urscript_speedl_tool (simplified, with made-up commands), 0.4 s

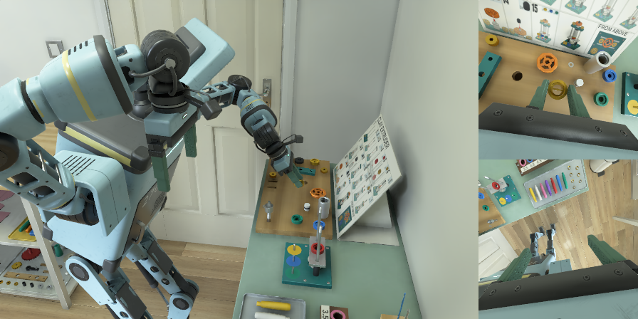R -122 395 630, 0 100 0, -30 0 -95, 110. L 191 803 1173, 56 82 -9, -16 0 -99, 37. Base. Camera 904, -1 52 86, 100 2 0

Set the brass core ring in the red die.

right: speedl(in_tool([0.000, 0.000, 0.000, 0.00, 0.00, 0.00]), a=5)
right: rq_move(0)
left: speedl(in_tool([-0.005, 0.229, -0.042, 0.00, 0.00, 0.00]), a=5)
left: rq_move(193)
set_base([0.000, 0.000, 0.000])
